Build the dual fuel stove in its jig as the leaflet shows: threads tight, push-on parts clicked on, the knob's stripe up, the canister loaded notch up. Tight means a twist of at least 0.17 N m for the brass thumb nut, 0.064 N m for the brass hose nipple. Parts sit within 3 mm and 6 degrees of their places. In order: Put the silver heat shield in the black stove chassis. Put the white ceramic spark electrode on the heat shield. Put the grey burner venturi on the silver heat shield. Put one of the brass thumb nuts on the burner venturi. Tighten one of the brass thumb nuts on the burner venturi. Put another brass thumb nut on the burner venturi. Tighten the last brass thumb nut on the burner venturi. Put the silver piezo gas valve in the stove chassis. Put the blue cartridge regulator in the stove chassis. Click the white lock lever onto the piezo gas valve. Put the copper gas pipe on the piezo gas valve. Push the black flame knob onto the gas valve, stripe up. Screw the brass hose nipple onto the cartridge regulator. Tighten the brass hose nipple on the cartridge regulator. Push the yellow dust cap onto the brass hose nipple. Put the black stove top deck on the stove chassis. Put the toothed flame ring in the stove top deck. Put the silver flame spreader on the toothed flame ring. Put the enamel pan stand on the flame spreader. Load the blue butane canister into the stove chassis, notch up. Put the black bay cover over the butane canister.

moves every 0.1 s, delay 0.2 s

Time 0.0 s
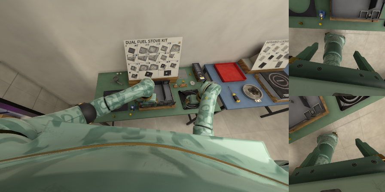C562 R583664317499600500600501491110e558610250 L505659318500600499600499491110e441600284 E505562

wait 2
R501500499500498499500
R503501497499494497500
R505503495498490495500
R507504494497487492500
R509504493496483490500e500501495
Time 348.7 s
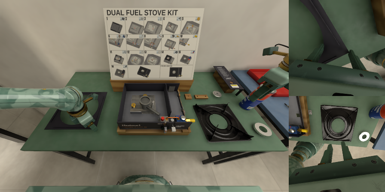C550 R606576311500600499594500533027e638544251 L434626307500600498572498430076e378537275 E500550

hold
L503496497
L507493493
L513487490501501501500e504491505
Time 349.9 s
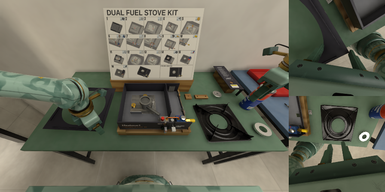C550 R606576311500600499594500534027e638544251 L454604296500600499565499424076e387523284 E500550

L537477485500517500500
L537483484500521500500
L535489483500523500500
R500499499 L532496483501525500500
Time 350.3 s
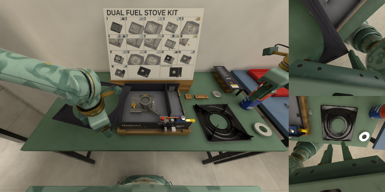C550 R606576311500600499594500534027e637544251 L467595291500600499549499413076e396516290 E500550

L528501486501526500500
L522505490500526500500
L517507494500526500500
L512508502501526499500
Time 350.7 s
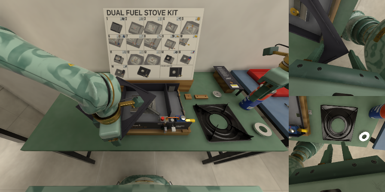C550 R606576311500600499594500534027e637544251 L479594284499600498514499401076e411514298 E500550

L508508508501526499500
L503508517501525500500
L499508525501525500500
L495507531501524499500
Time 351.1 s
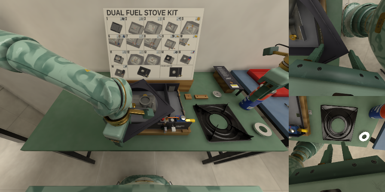C550 R606576311500600499594500534027e637544251 L484598286500600498474498403076e416521302 E500550

L491505534502523499500
L490504532502519500500
L491503527502516500500
L493502520502512500500
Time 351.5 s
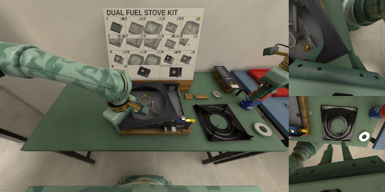C550 R606576311500600499594500534027e638544251 L482601299500600498441498419076e412528301 E500550

L494500513502507499500
L497499506501503499500
hold
L500499500501500499500
